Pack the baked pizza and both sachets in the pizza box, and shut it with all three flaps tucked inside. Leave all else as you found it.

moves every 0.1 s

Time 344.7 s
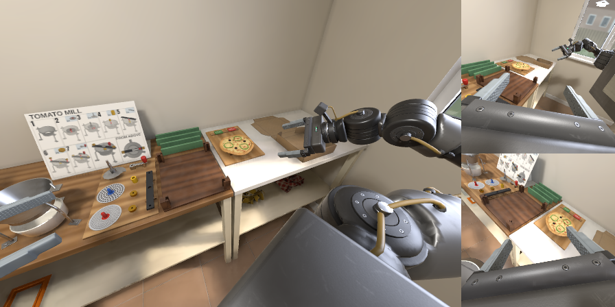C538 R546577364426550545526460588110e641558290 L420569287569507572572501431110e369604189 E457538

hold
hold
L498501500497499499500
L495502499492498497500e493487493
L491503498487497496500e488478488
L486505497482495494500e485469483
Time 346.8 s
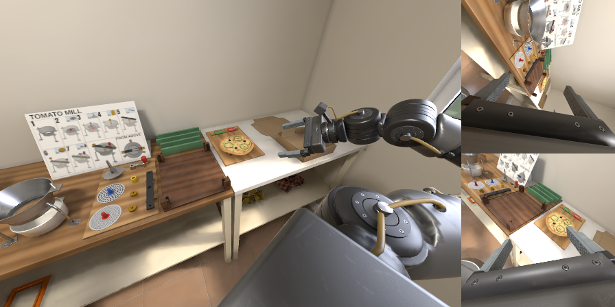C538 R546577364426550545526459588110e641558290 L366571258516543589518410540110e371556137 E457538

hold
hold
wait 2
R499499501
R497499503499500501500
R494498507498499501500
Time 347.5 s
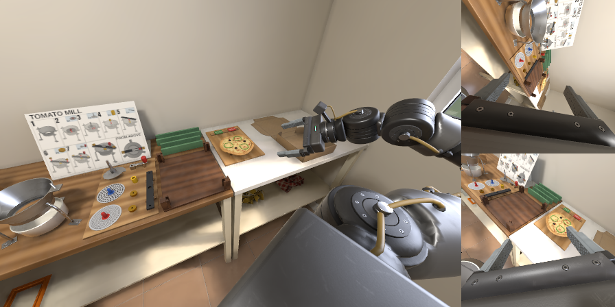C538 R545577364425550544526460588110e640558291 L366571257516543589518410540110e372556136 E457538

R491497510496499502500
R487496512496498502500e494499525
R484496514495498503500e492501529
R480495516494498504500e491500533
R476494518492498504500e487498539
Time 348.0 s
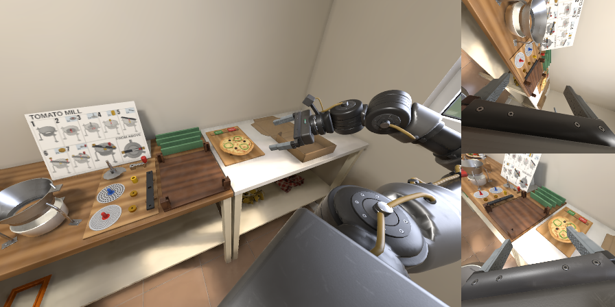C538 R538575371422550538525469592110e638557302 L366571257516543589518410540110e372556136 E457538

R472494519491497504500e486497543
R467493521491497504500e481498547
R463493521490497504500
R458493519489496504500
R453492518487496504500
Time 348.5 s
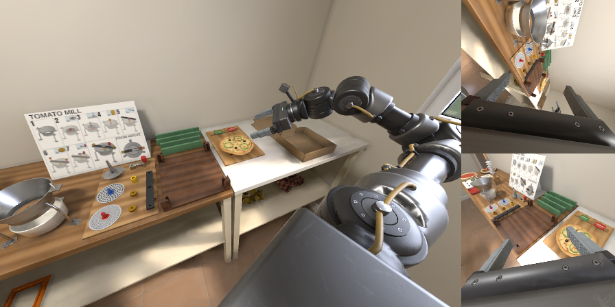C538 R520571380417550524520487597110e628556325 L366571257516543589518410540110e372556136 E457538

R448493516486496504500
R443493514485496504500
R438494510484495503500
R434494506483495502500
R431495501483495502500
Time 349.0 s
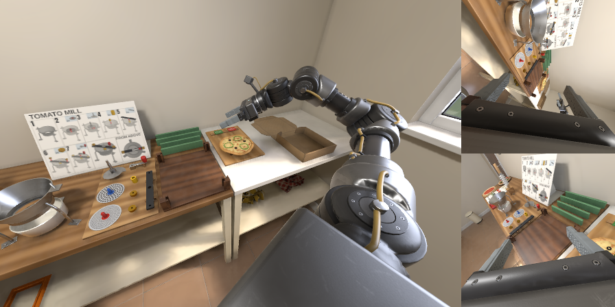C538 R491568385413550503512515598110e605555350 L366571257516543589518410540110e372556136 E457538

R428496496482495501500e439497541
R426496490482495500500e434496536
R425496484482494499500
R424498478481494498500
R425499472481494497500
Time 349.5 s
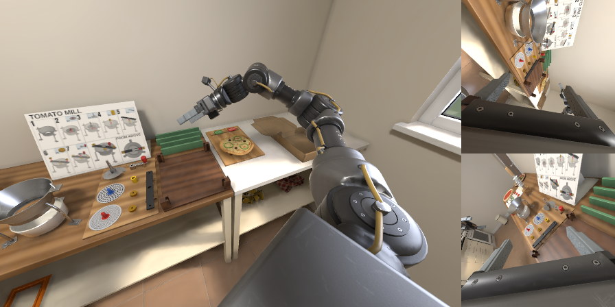C538 R455567378415549479504545589110e572554367 L366571257516543589518410540110e372556136 E457538

R427499467481495496500
R429500461482495495500
R433501457482494494500
R437502452483494493500
R440502450483495493500e431505493
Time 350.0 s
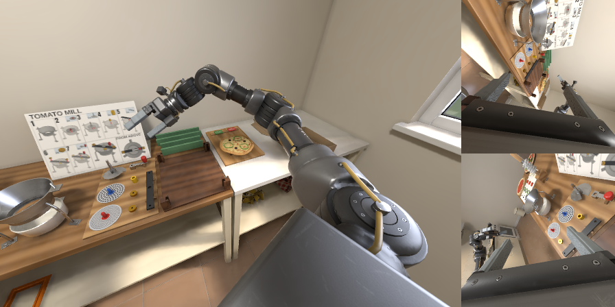C538 R422568357423547456502569572110e536553370 L366571257516543589518410540110e372556136 E457538

R445503448484495492500
R450504447485495492500
R456504447487495492500
R462503448488495492500
R467503449489495492500
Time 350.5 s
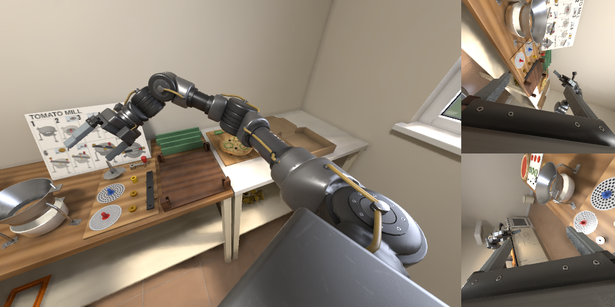C538 R400570331435545439508584554110e508555362 L366571257516543589518410540110e372556136 E457538

R471503453490496493500
R475503456491497493500
R480502461492497493500
R484502466494497494500
R488502471495498495500
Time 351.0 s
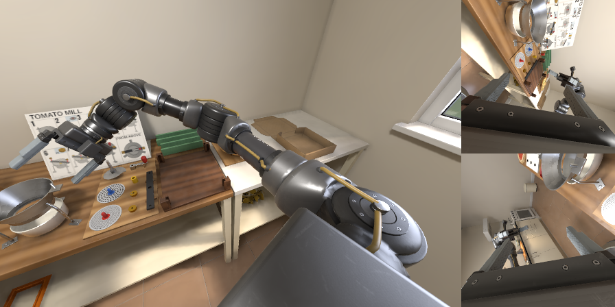C538 R389571312444544430515589543110e491555353 L366571257516543589518410540110e372556136 E457538

R491502477496498497500e484505487
R494501484497499498500
R497500491
R499499497499500499500
hold
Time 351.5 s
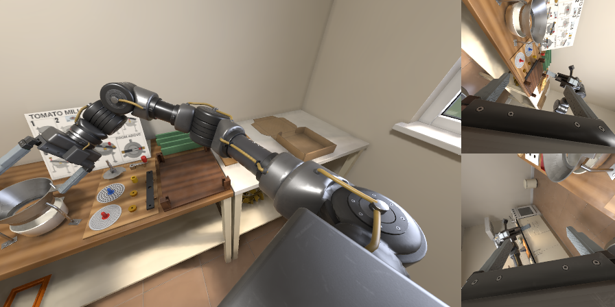C538 R387571306446543427517590540110e486556349 L366571257516543589518410540110e372556136 E457538

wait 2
R500500500
B500500496
B500500490
B500500481
B500500473
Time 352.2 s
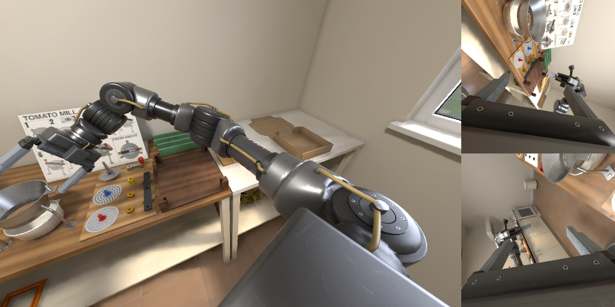C538 R387571306446543427518590540110e486556349 L366571257516543589518410540110e372556136 E457538

R501500502 L501500502 B500500466
B500500459
R501500501 B500500452
R501500501 B500500445
L501500501 B500500439
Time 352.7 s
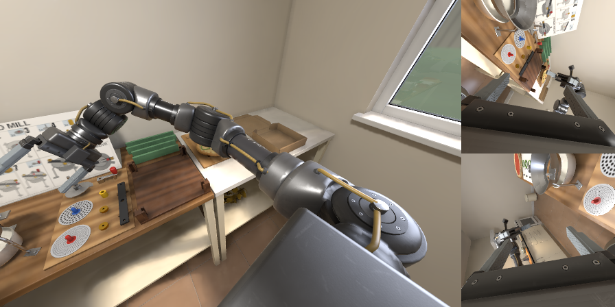C538 R387571306446543427518590540110e486556349 L366571258516543589518410540110e372556136 E457538

B500500433
B500500429
L501499501 B500500425
R501499500 B500500420
B500500416
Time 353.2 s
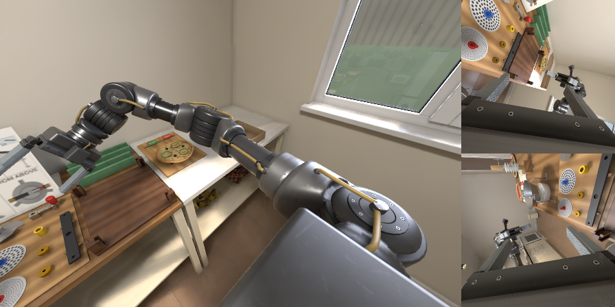C538 R387571306446543427518590540110e486556349 L366571258516543589518410540110e372556137 E457538

R502500501 B500500414
B500500412
B500500411
B500500410
B500500410
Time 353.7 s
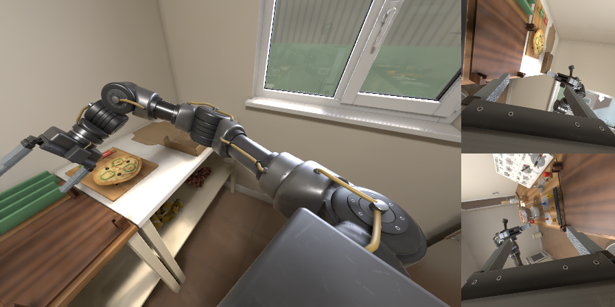C538 R388571306446543427518590540110e487556349 L366571258516543589518410540110e372556136 E457538

B500500412
B500500412
B500500416
B500500418
B500500421
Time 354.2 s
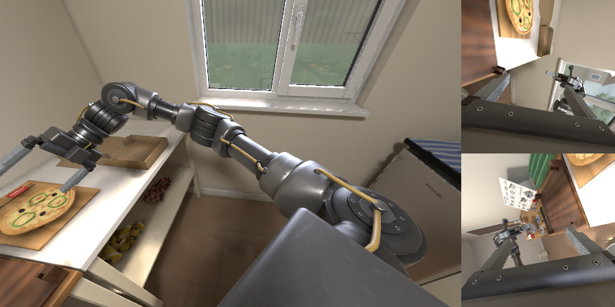C538 R388571306446543427517590540110e486556349 L366571258516543589518410540110e372556136 E457538

B500500425
B500500431
R500499499 B500500436
L500500499 B500500442
B500500449
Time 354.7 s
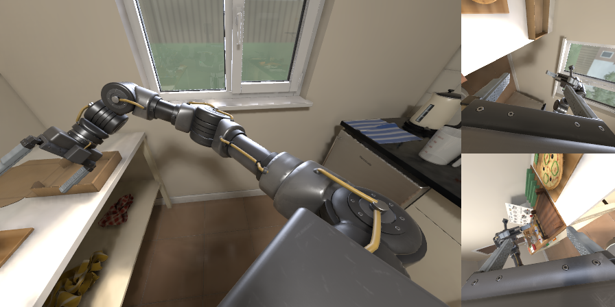C538 R387571306446543427517590540110e486556349 L366571258516543589518410540110e372556136 E457538

B500500454
R499500499 L500500499 B500500461
B500500469
B500500476
B500500484
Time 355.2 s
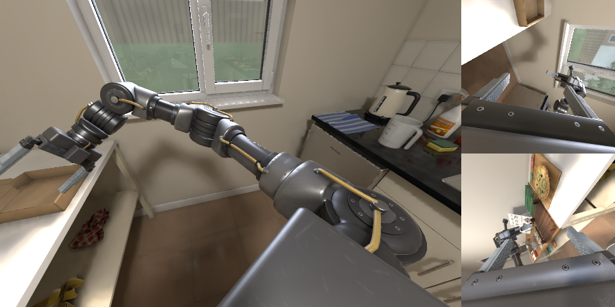C538 R387571306446543427517590540110e486556348 L366571258516543589518410540110e372556136 E457538

R500500498 L499500498
B503500498
B511500501
L500500500 B521500500
B531500501
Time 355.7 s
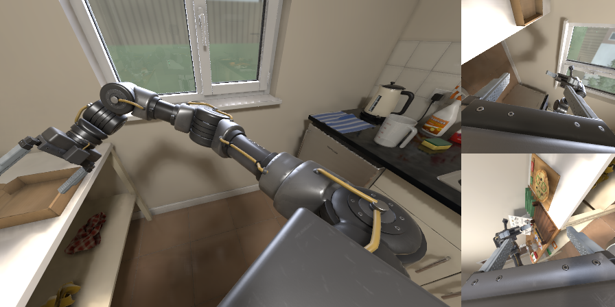C538 R387571306446543428517590540110e485556350 L366571258515543589518410540110e371556137 E457538

B541500500
B550500501
B557500500
B563500501
R499500501 B568500500
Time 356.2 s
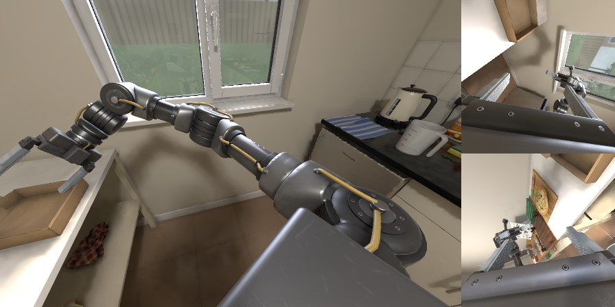C538 R387571306446543427517590540110e486556349 L366571257516543589518410540110e372556136 E457538

B571500501
B573500500
B574500500
B572500500
B569500501
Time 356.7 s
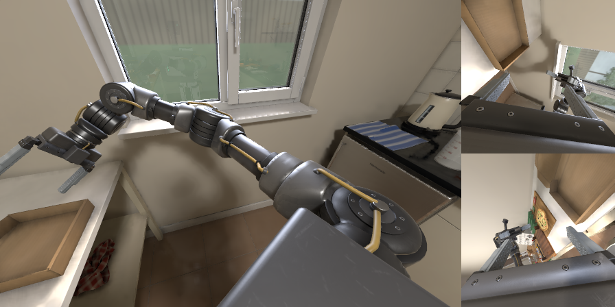C538 R387571306446543427518590540110e486556349 L366571257516543589518410540110e372556136 E457538

B564500501
B560500500
B552500500
B544500500
B535500500
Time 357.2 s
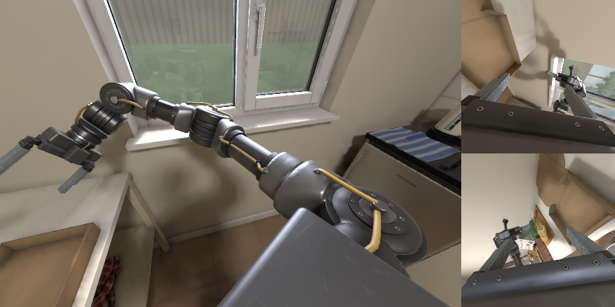C539 R387571306446543427518590540110e487556348 L366571257516543589517410541110e372556135 E457538

B525500500
B515500500
B505500502
B500500509
B499500520
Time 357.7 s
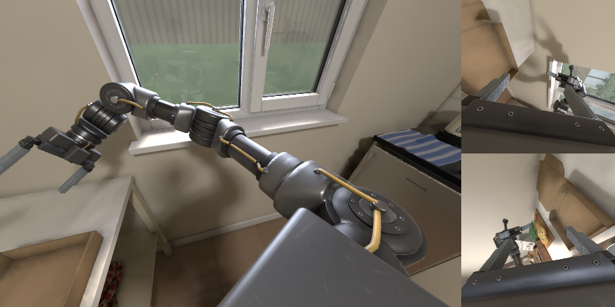C539 R387571306446543427518590540110e486556348 L366571257516543589518410541110e372556136 E457538

R500499498 L500499498 B500500533
R498501499 B500500545
R498501499 L498501499 B500500556
B500500564
R501499498 L501499497 B500500572
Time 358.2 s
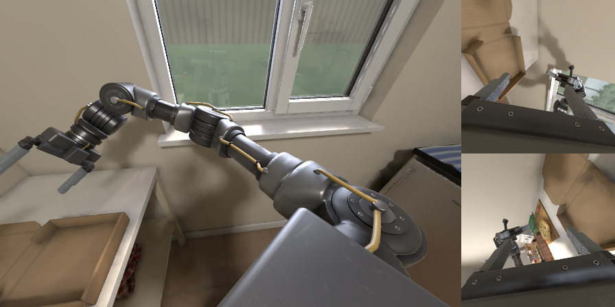C538 R387571305446543427518590540110e486556348 L366571257516543589518410540110e372556136 E457538

R500499498 B500500578
B500500582
B500500583
B500500583
B500500581
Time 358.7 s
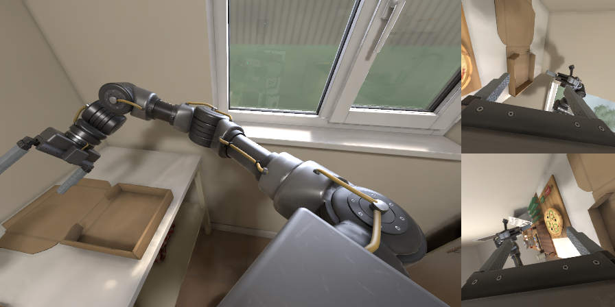C538 R387571305446543427518590540110e486556348 L366571257516543589518410540110e372556135 E457538

B500500576
B500500571
B500500563
R501500501 B500500553
L501500501 B500500542
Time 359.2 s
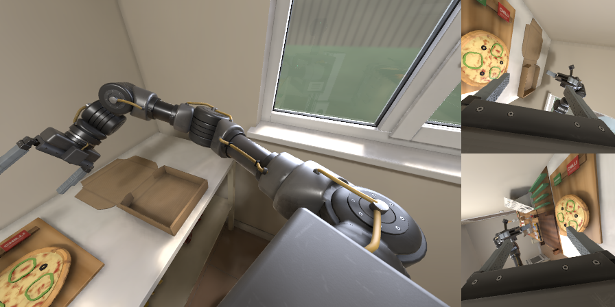C538 R387571305446543427518590540110e486556348 L366571257516543589518410540110e372556136 E457538

R502500502 L501499502 B500500530
B500500518
L501499502
R501500502 L501500502
L501500502
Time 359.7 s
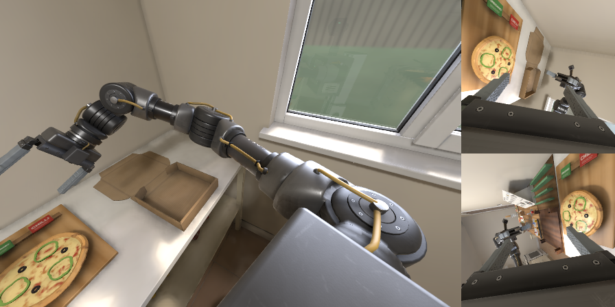C538 R387571306446543427518590540110e486556349 L366571257516543589518410540110e372556136 E457538

hold
hold
hold
E505501
E526506
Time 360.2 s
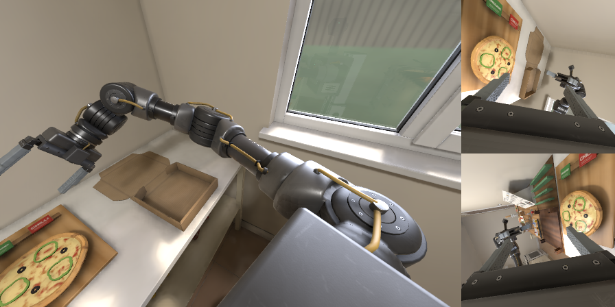C538 R387571306446543428518590540110e486556349 L366571258516543589518410540110e372556136 E457538

E558513
E592521
E613526
E616527
E599523
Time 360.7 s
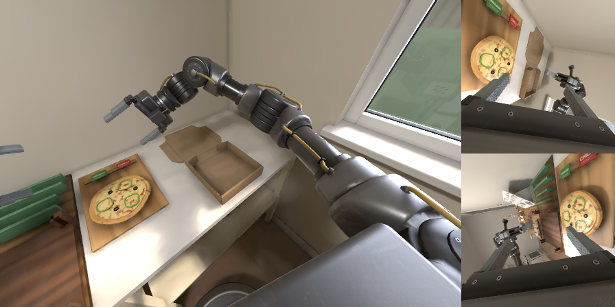C544 R430569347421543456532590529110e538554345 L391569312551543574533410529110e346554199 E482544

E566515
hold
hold
hold
hold
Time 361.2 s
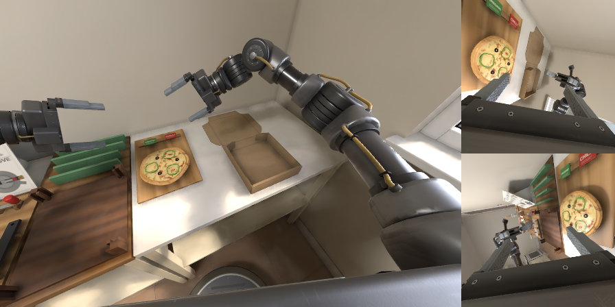C547 R459568361413543475538590521110e563552335 L413568336567543561539410521110e343553236 E495547

hold
hold
R499516499 L501516500
R497533498500500500495 L502533501500500500495
R495549498 L502549501
R494553498500500500495 L502554502500499500492
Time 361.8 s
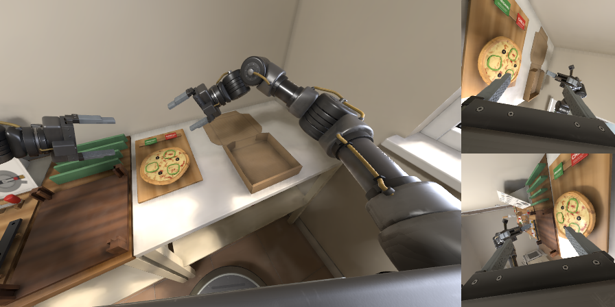C547 R458581361413543475538590521103e564559335 L414581336567543561539410521102e343555236 E495547

R494557497 L502557501
R494556496 L502556500
R494551497 L502551500
R495544498501499500500 L502544500
R497527499 L502527500
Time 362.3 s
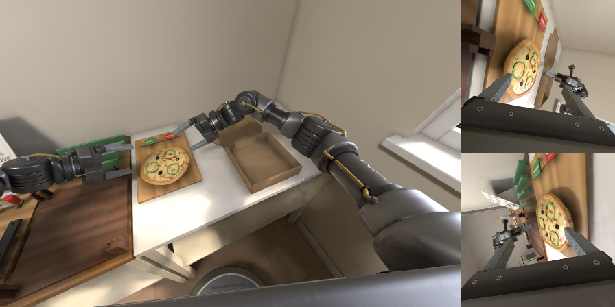C547 R455605359413543475538590522102e562574333 L415605337566543561538410521102e344561237 E495547

R499511499500500500497 L501511500500500500497
L500500500500500500497
L500499499500500500497
hold
hold
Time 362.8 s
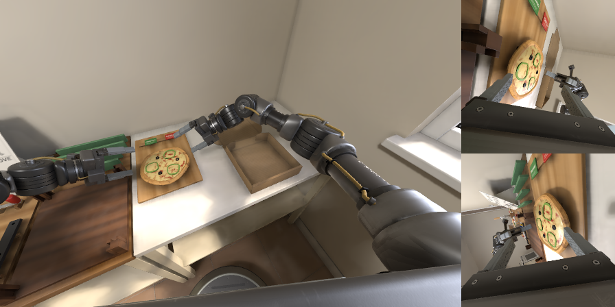C547 R455607359413543475538590521099e561575333 L415607337566543561538410521099e344562237 E495547

hold
hold
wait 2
R500509500 L501509501
R498518500 L503518502500500499500
R495524498499500501500 L506523503500500498500
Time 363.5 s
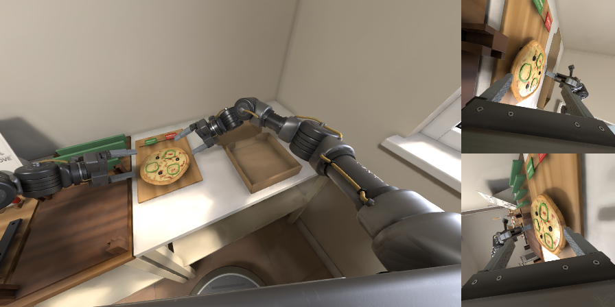C547 R454611359413543475538590521099e561577332 L415611337567542561538410521099e344563238 E495547

R492520497499500503500 L508520505501500497500
R489513494497500505500 L511512507503499495500
R487505492496500507495 L514505507504499493495
R486499492497500507500 L514500507504500493500e503507511
R488499493498500504463 L513500506503500496468
